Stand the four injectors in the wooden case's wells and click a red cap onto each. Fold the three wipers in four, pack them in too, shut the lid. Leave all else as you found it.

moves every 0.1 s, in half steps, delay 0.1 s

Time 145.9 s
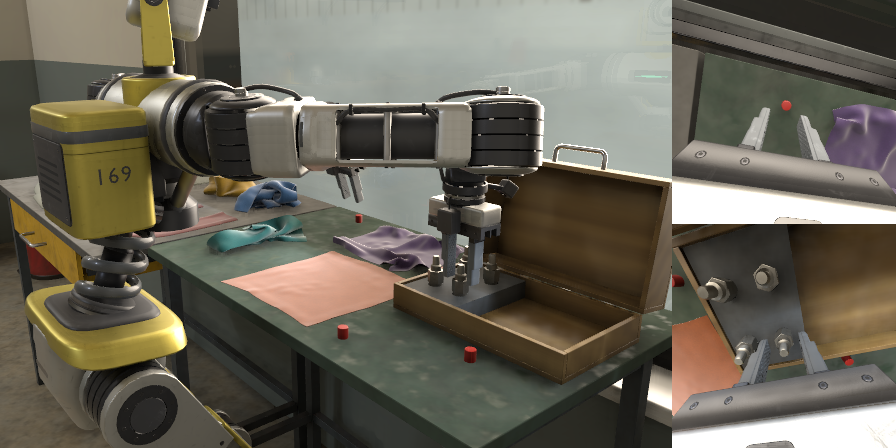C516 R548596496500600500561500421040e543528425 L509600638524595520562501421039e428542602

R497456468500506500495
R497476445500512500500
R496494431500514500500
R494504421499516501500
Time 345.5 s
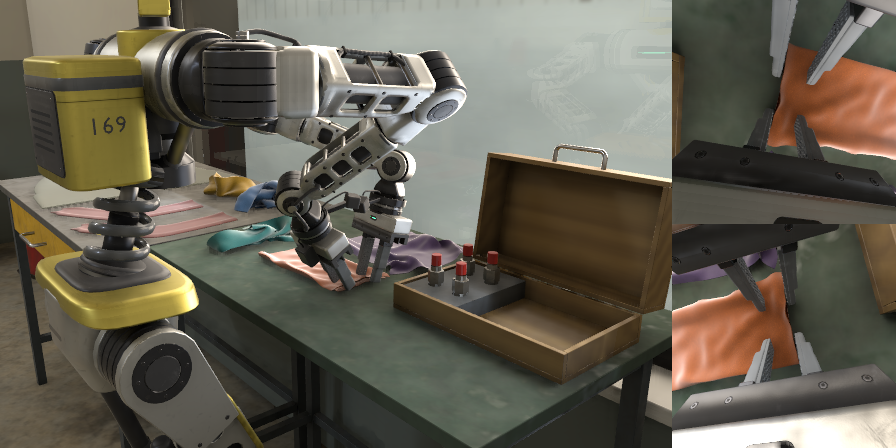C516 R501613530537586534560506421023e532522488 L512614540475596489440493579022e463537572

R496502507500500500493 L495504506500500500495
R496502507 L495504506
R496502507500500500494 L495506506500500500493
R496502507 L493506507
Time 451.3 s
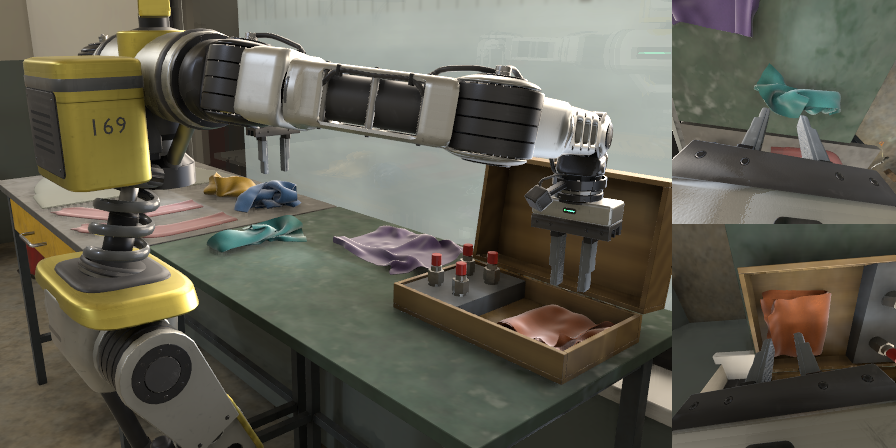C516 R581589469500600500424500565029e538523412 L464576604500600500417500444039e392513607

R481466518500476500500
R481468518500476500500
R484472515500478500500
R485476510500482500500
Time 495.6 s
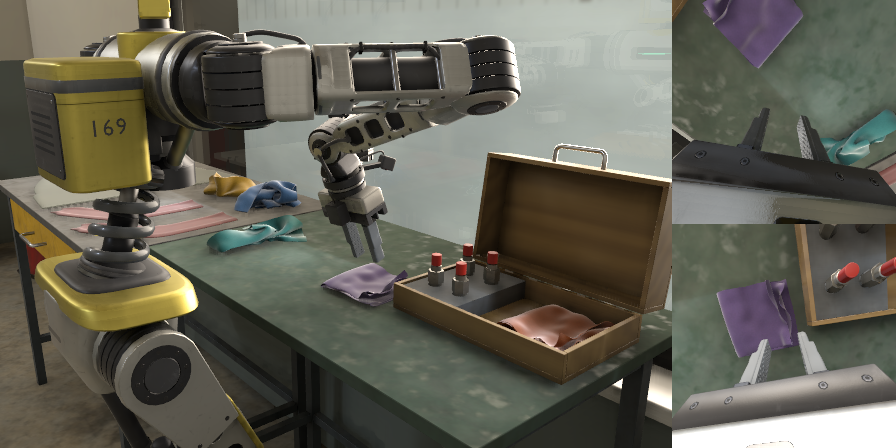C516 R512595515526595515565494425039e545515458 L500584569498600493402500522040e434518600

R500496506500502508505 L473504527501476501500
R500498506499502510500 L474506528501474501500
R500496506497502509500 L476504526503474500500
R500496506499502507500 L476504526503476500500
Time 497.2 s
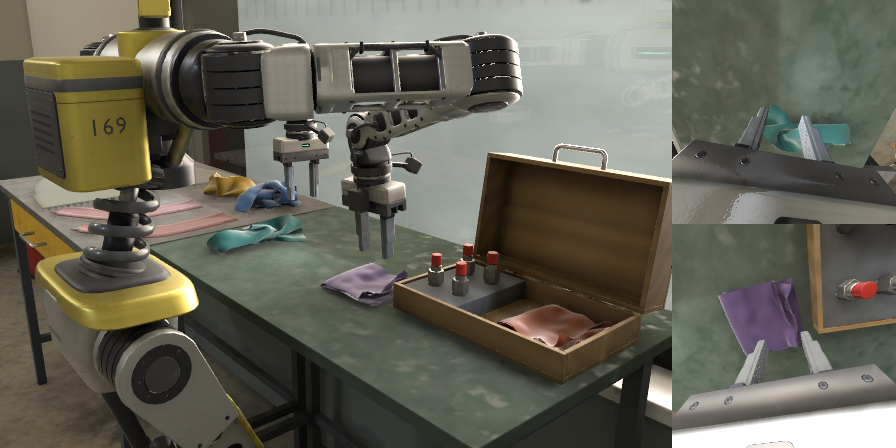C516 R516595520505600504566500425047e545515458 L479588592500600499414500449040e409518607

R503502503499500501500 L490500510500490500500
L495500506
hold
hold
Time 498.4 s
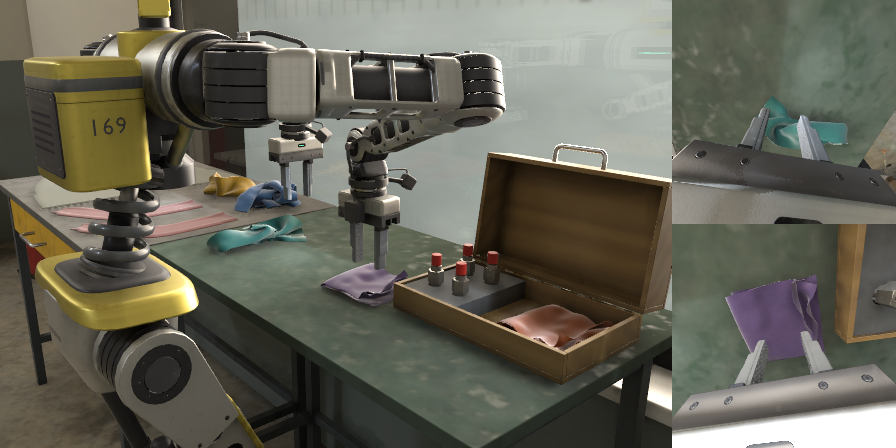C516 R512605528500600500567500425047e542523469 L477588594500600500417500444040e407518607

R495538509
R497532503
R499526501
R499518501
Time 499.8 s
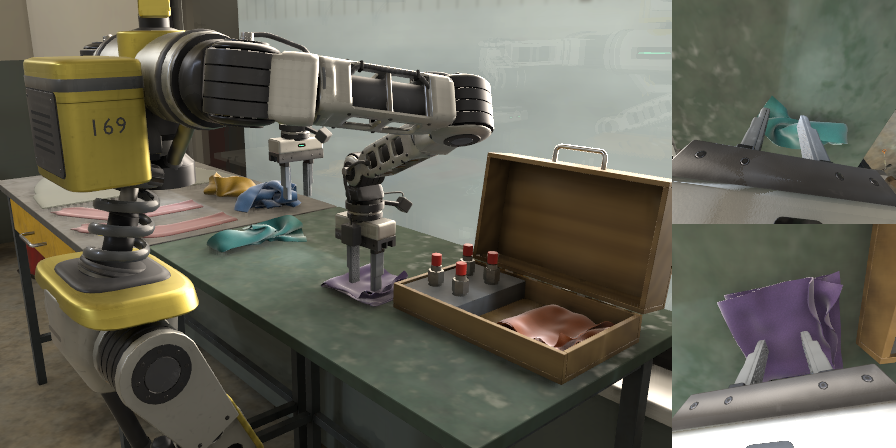C516 R511614529500600500567500425047e540528472 L477588594500600500417500444040e407518607

R492504509
R488504510
R484504515
R482504516
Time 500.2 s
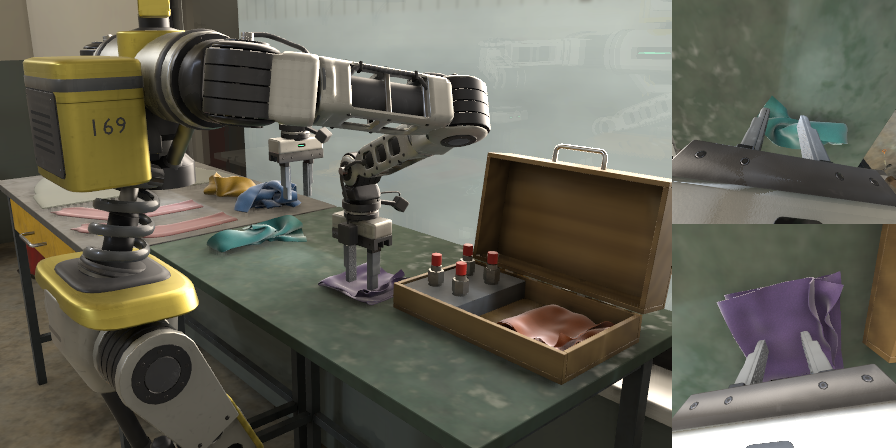C516 R509614532500600500567500426047e539529474 L477588594500600500417500444040e407518607

R481504518
R481506518
R481506518
R482504516
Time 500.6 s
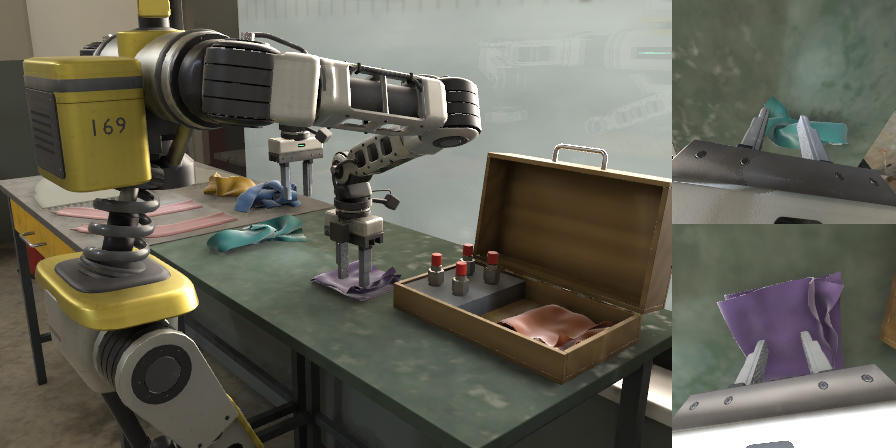C516 R505615536500600500567500426047e537530479 L477588594500600500417500444040e407518607

R485504513
R488504510
R490504507
hold
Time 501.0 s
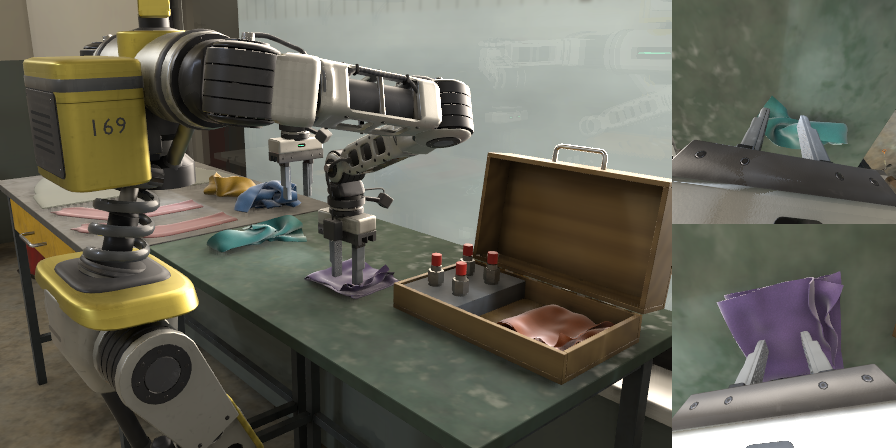C516 R502615538500600500567500425047e535530481 L477588594500600500417500444040e407518607

R496506502
hold
hold
hold
R500494500
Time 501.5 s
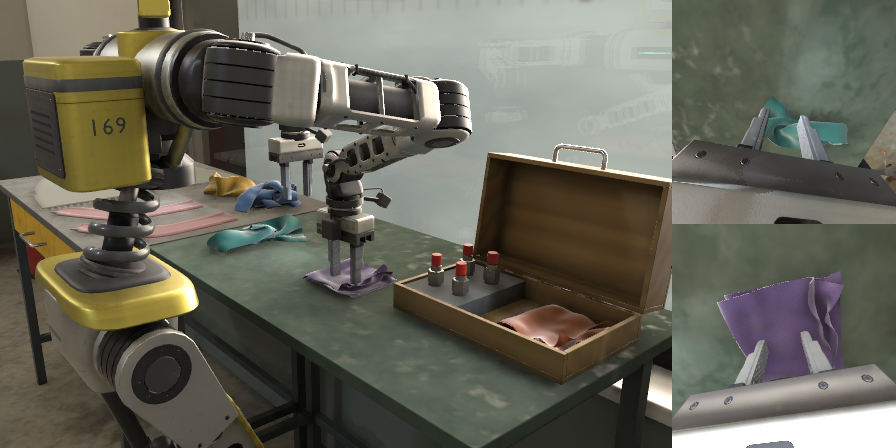C516 R502615539500600500567500425047e535530482 L477588594500600500417500444040e407518607

R501488499
R503480497
R505472494501500501505
R511472488
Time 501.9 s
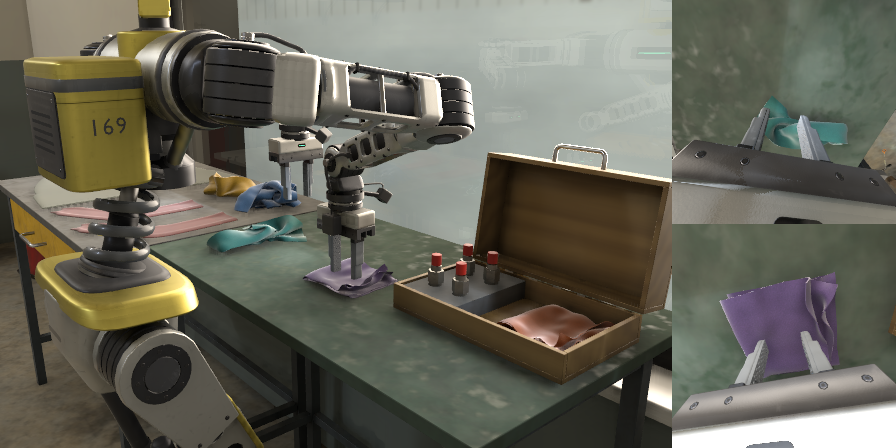C516 R503610538500600500567500426052e537528480 L477588594500600500417500444040e407518607

R519478482502498504500
R523486475503498506500
R529492472504498504500
R527494473504498504500
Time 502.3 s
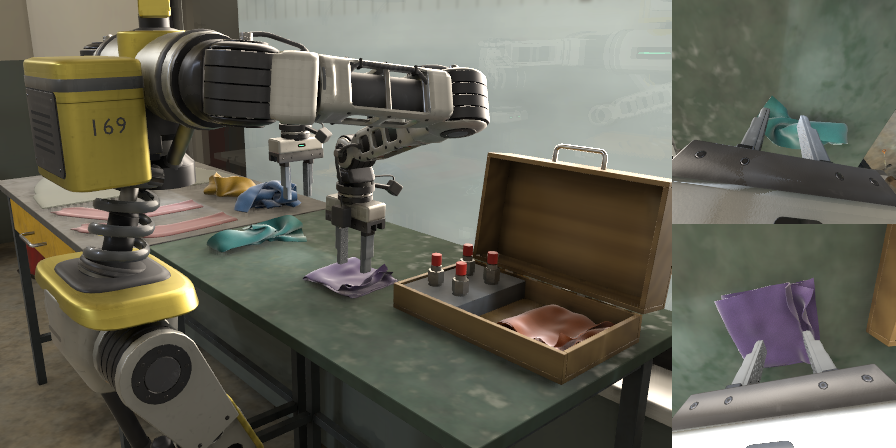C516 R508607533497600503568504426052e541525472 L477588594500600500417500444040e407518607

R523496478503498503500
R516498482501498501500
R511500488501500501500
R505500494
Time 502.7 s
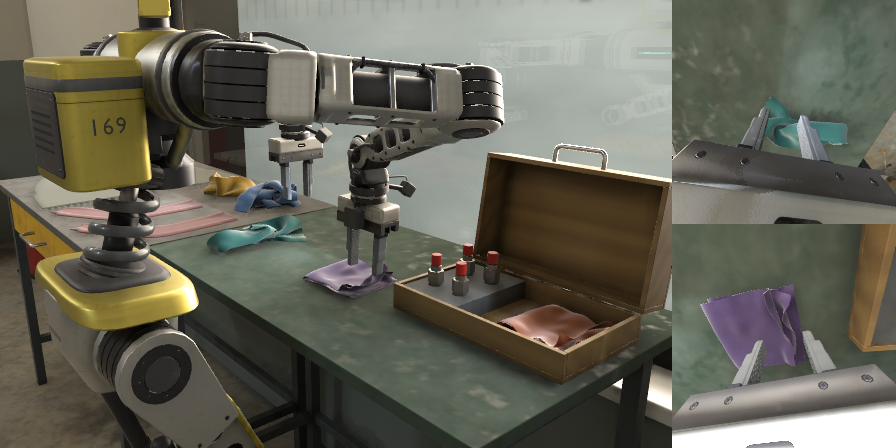C516 R512606529495600505568507427052e543525466 L477588594500600500417500444040e407518607

hold
hold
R501510501500500500503
R504520501500500500497
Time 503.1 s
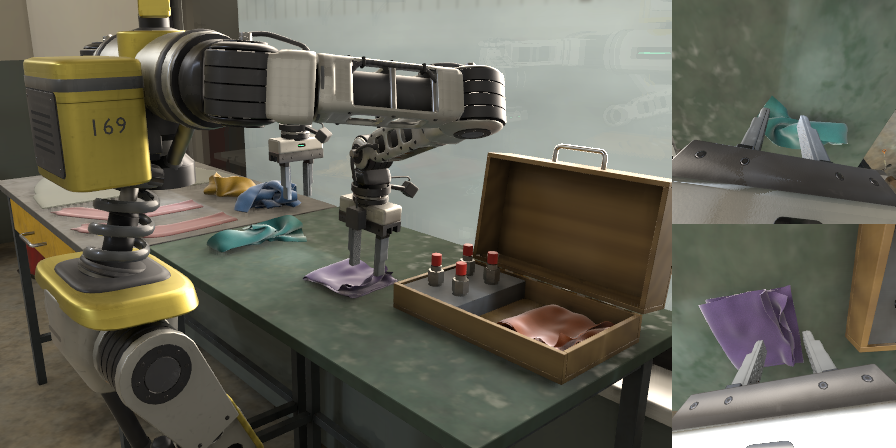C516 R512607529495600505568507427054e543525465 L477588594500600500417500444040e407518607

R504530501
R506534503
R503532500
R503522500
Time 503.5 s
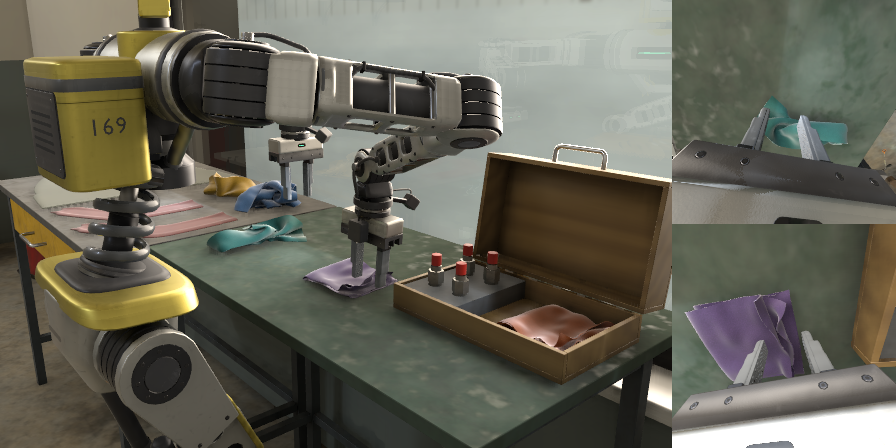C516 R513614529495600505568507427049e542529466 L477588594500600500417500444040e407518607

R500512500
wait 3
R500504500
R500506500
hold
R499506501501500501495
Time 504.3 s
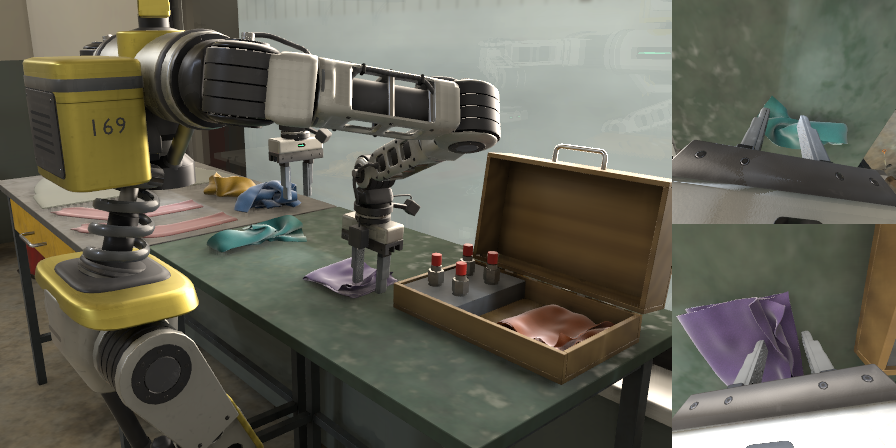C516 R513615529495600505568506427049e542530467 L477588594500600500417500444040e407518607

R496506502
R493506505503500503494
R492506506503498506500
R490506507503498506492
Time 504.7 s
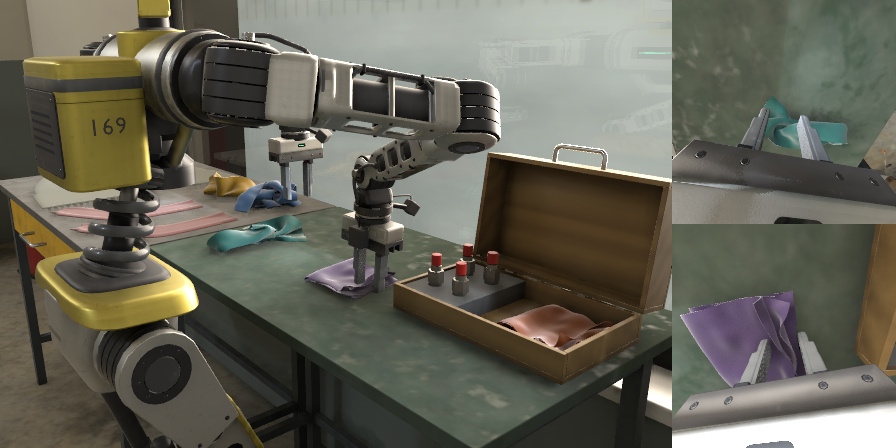C516 R513615529495600505568507427039e542530466 L477588594500600500417500444040e407518607

R489506509504500504500
R489504509504500504494
R489504509
R490504507504500504494
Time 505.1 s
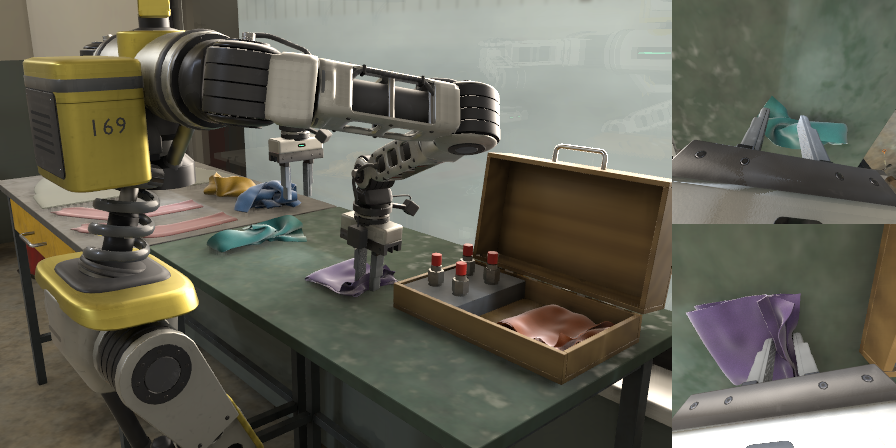C516 R511615530493600507568510427027e542530467 L477588594500600500417500444040e407518607

R492506509506500505500
R495504506505500507494
R493504507506500508500
R492504506507500507494
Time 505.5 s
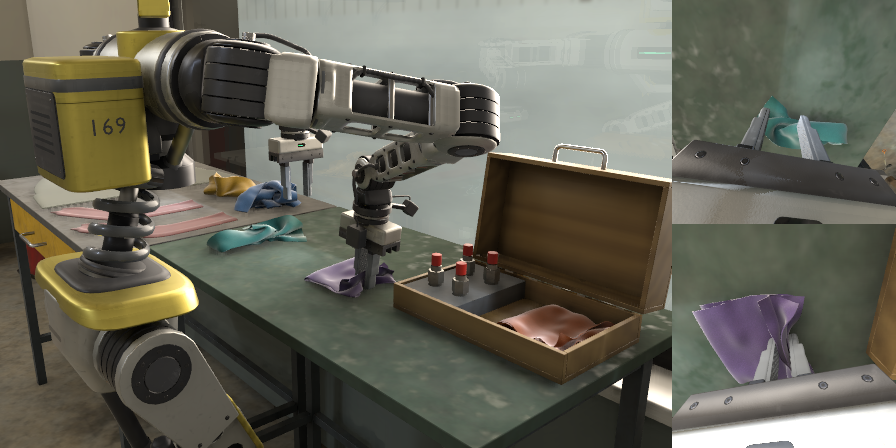C516 R511615531490599509568514428016e542531465 L477588594500600500417500444040e407518607

R490504507509500508500
R495504506507500507497
hold
hold
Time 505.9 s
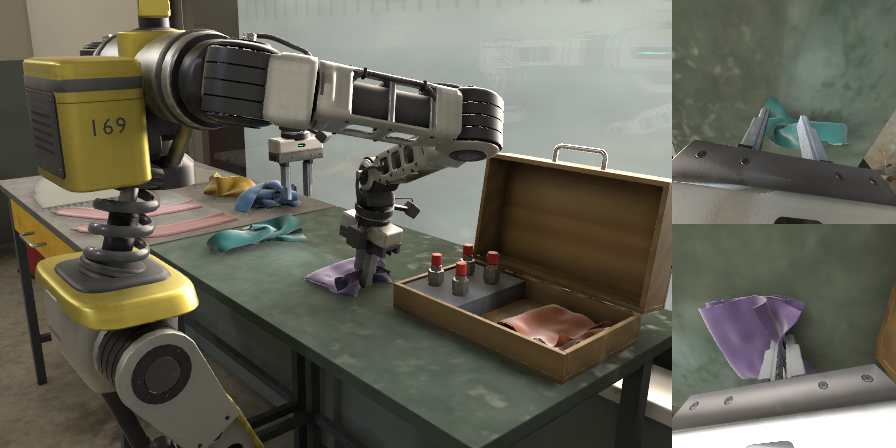C516 R510615532486598514567520428008e542532463 L477588594500600500417500444040e407518607

R500500500500500500500
hold
hold
R500502500500500500505
hold
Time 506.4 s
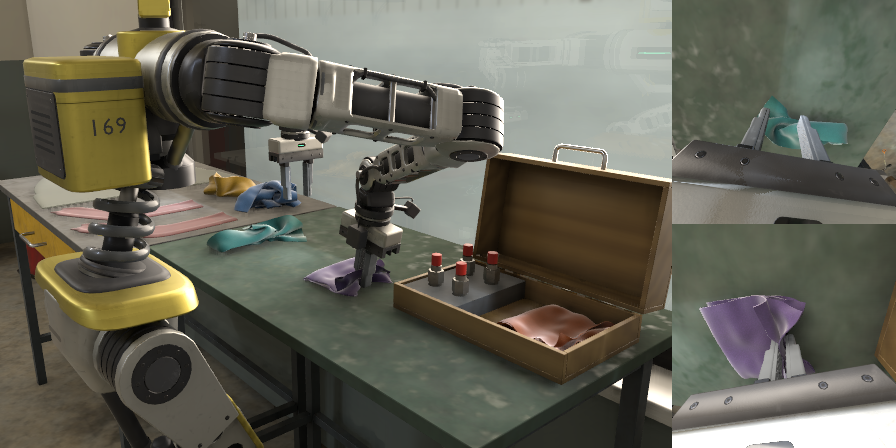C516 R510615532486598514567520428012e542532463 L477588594500600500417500444040e407518607

R500502500500500500497
hold
hold
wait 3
R499500501500500500495
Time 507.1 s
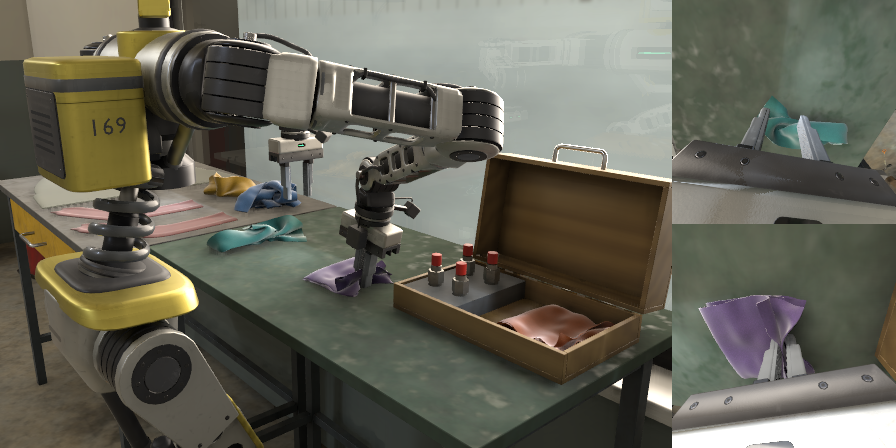C516 R510615532486598514567520428009e542532463 L477588594500600500417500444040e407518607

R497500503
hold
hold
hold
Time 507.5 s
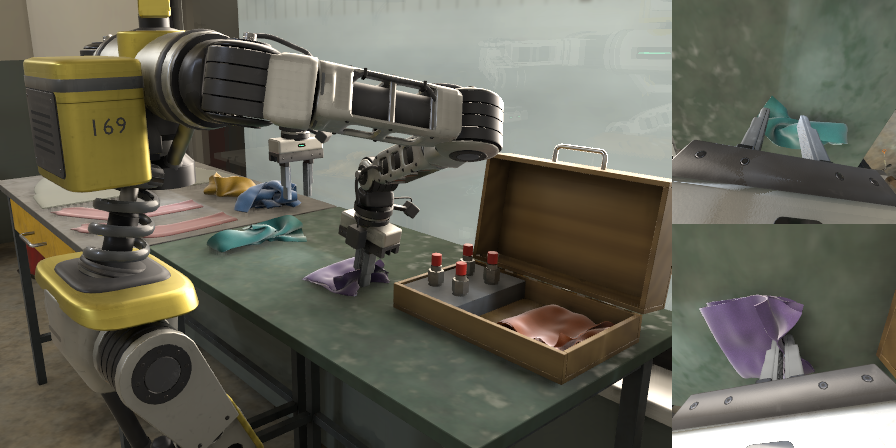C516 R509615532486598514567520428005e542532463 L477588594500600500417500444040e407518607

hold
R499492501
R496482504
R495470506
R493462507
R492456509
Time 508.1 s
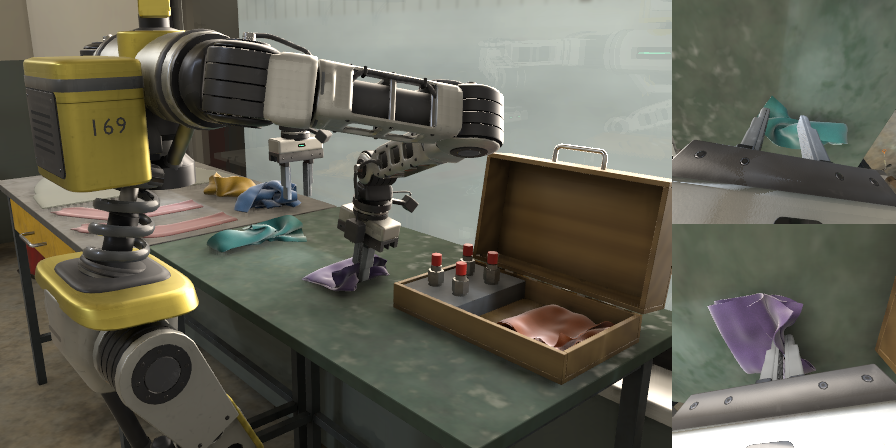C516 R508610533486598514567520428005e543529464 L477588594500600500417500444040e407518607

R490452510497502500500
R489452512493508496500
R488452513491510492500
R486452515491512492500
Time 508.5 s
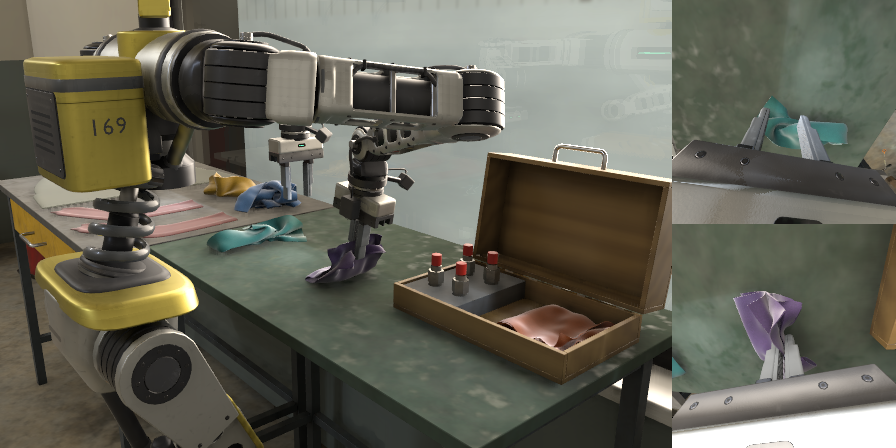C516 R506599536489599512565516425005e542523468 L477588594500600500417500444040e407518607

R486452515490512493500
R486454515490512493500
R486456515491512492500
R488460513491510492500
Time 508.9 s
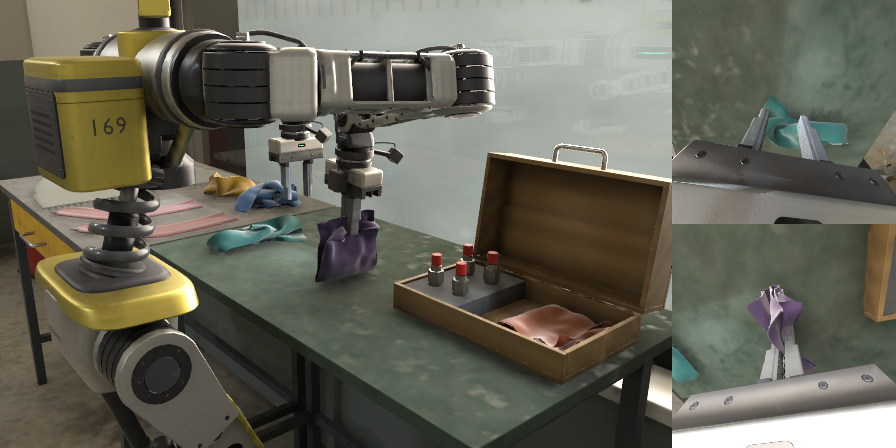C516 R503588539496600505558506418005e540517476 L477588594500600500417500444040e407518607

R490466510491508495500
R493476507494506497500
R494484503497506497500
R497490503
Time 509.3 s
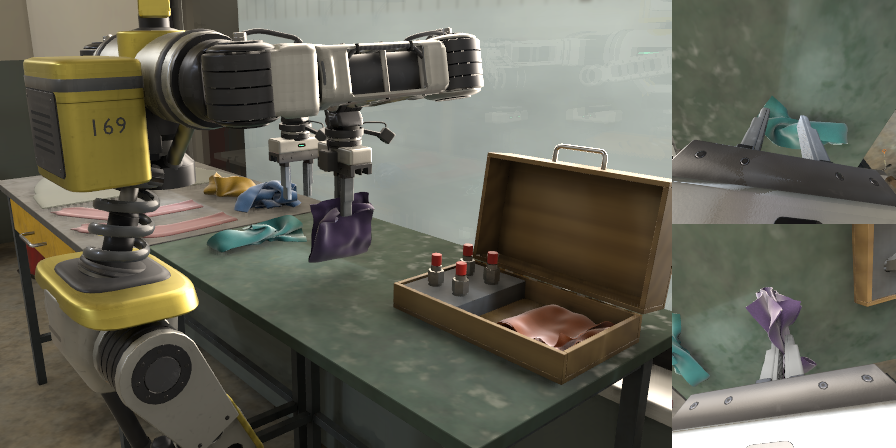C516 R501583541499600500554501416005e538513480 L477588594500600500417500444040e407518607

hold
hold
hold
hold
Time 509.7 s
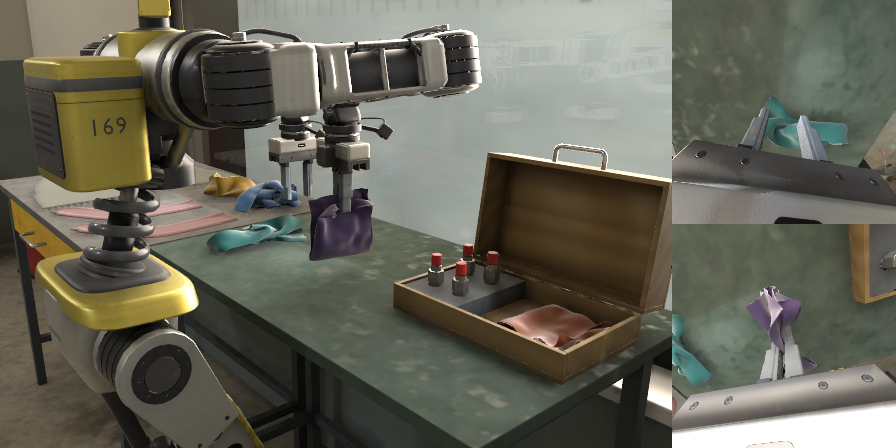C516 R501582541500600500553500415005e537513480 L477588594500600500417500444040e407518607

hold
hold
hold
hold
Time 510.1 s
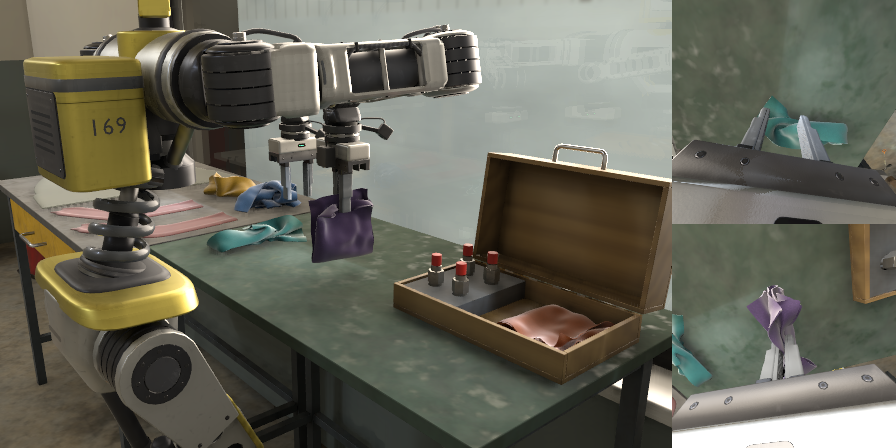C516 R501582541500600500553500415005e537513480 L477588594500600500417500444040e407518607

hold
hold
R505494494500504500500
R511486488500510500500
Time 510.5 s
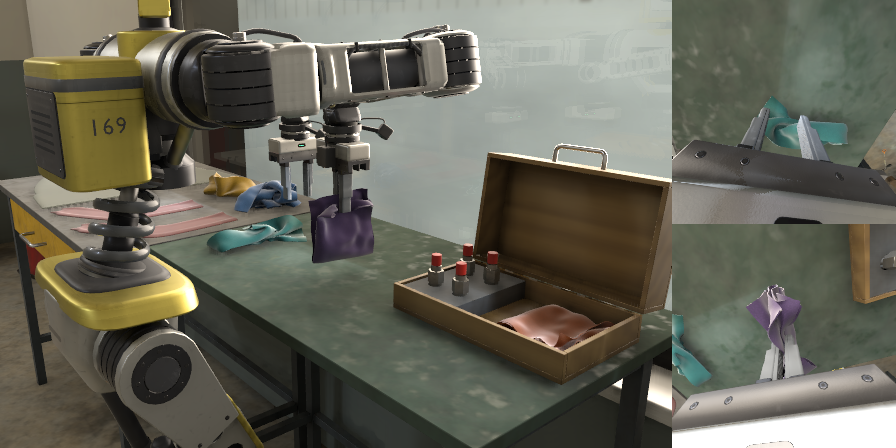C516 R501582541500600500553500415005e538513480 L477588594500600500417500444040e407518607

R519476482500516500500
R525468476499520499500
R527462473499524499500
R531462472500526500500
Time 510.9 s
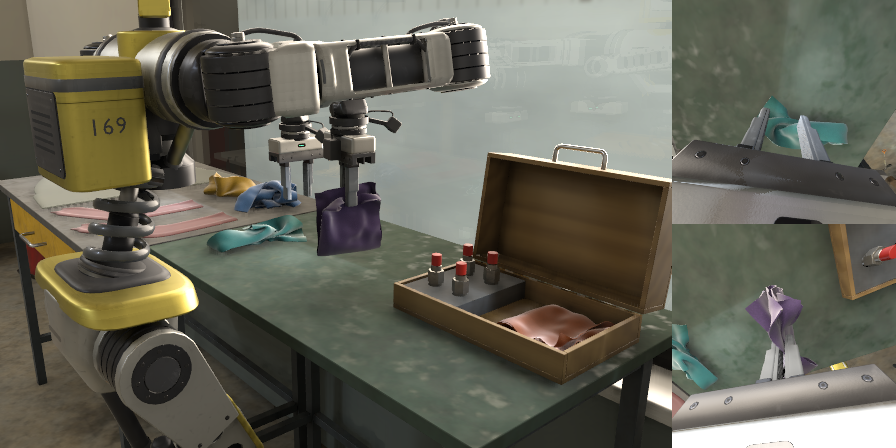C516 R506576537500600500542500409005e540509473 L477588594500600500417500444040e407518607

R533462470499528501500e514476456
R533464468499528501500e511474456
R533470468499526499500
R534476466499526499500
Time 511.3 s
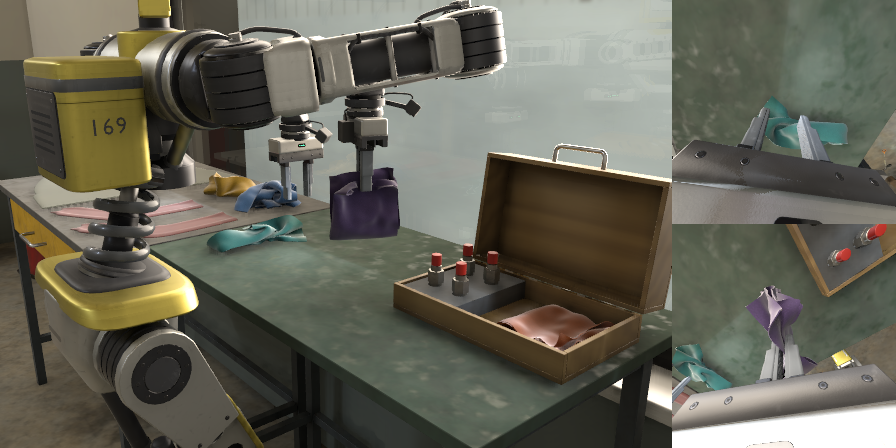C516 R514567529500600500520500402005e543504464 L477588594500600500417500444040e407518607

R537480466500528500500
R538484465500528500500
R538488465500526500500
R538492465500526500500
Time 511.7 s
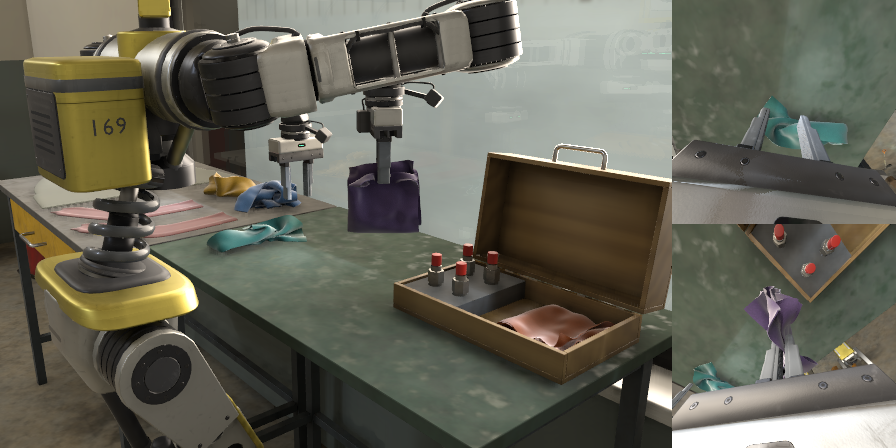C516 R521564522500600500502500400005e544503453 L477588594500600500417500444040e407518607

R538494465500528500500
R540496463500528500500
R540496463499526499500
R540494463499526499500
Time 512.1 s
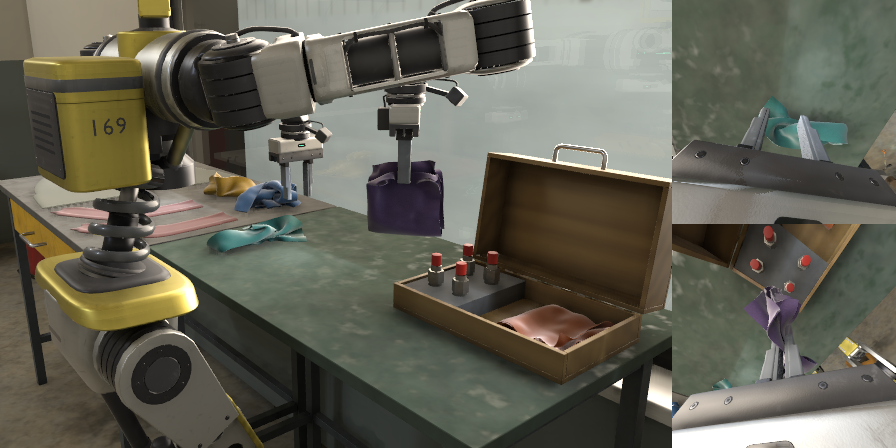C516 R529562514500600500481500402005e545504443 L477588594500600500417500444040e407518607

R540494463500528500500
R542496463500528500500e495498455
R547498461500526500500e494498456
R549498461501524499500
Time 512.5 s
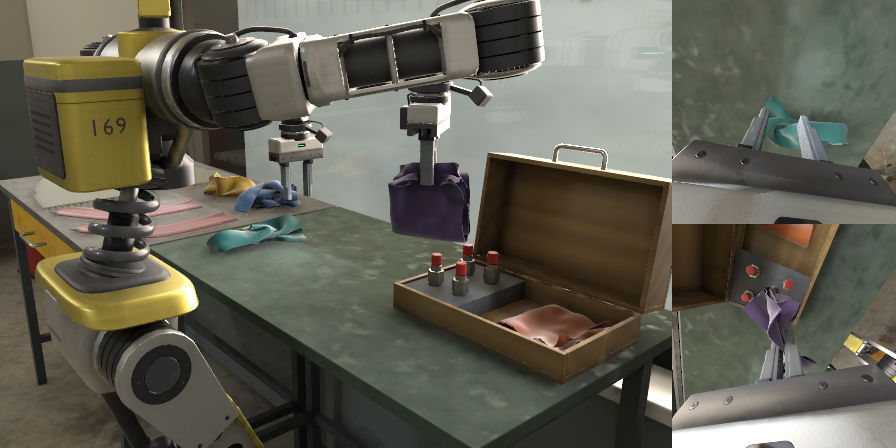C516 R538561506500600500462500408005e544504433 L477588594500600500417500444040e407518607

R555498461503524497500
R559498460504522496500
R564500458504522496500
R564502458504522496500
